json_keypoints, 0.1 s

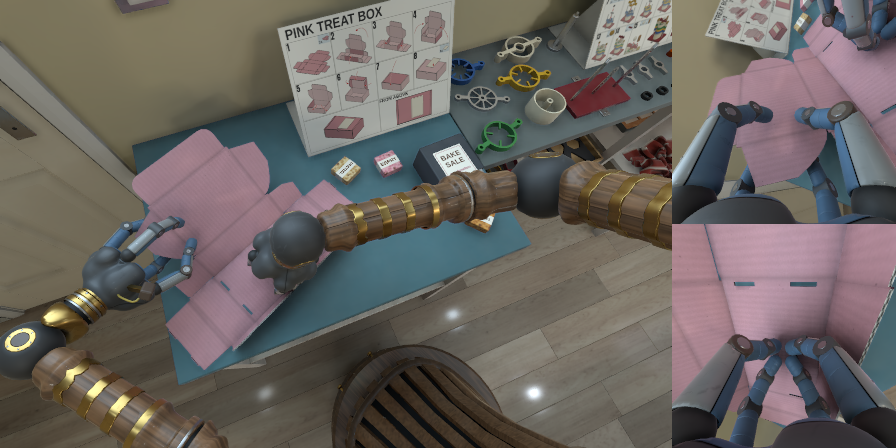R 613 -10 23, 26 8 -96, -71 69 -14, 17, tips 0 -19 179, 16 0 178, -1 18 178, -19 0 179. L 783 106 105, 25 -88 -40, -96 -19 -18, 51, tips 0 35 179, 35 0 179, 0 -36 179, -35 0 179. Base. Camera 388 53 763, 26 -28 -93, -71 -71 2
{"right": {"points": [581.4, -19.5, 138.4, 625.6, -23.2, 25.4, 599.6, 2.4, 20.4], "thumb": [0.0, -18.8, 179.0], "index": [16.2, -0.1, 177.5], "middle": [-1.1, 17.6, 178.3], "ring": [-18.8, 0.2, 179.2]}, "left": {"points": [753.3, 211.9, 152.9, 749.4, 99.5, 98.2, 817.3, 112.9, 111.2], "thumb": [0.0, 34.5, 178.7], "index": [35.0, -0.3, 178.7], "middle": [-0.2, -35.6, 178.6], "ring": [-34.8, 0.0, 178.9]}, "base": [0.0, 0.0, 0.000]}

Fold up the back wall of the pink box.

{"right": {"points": [579.9, -19.1, 125.2, 627.8, -27.9, 12.8, 592.7, 6.4, 6.0], "index": [37.3, 9.3, 185.4], "middle": [13.5, 30.4, 183.2], "ring": [-19.2, 0.2, 179.0]}, "left": {"points": [736.3, 210.0, 152.8, 725.5, 99.7, 95.1, 790.8, 102.8, 119.0], "thumb": [0.0, 34.1, 178.6], "index": [34.4, -0.3, 179.1], "middle": [0.3, -35.0, 178.9], "ring": [-34.9, 0.1, 178.7]}, "base": [-0.2, -0.1, 0.000]}
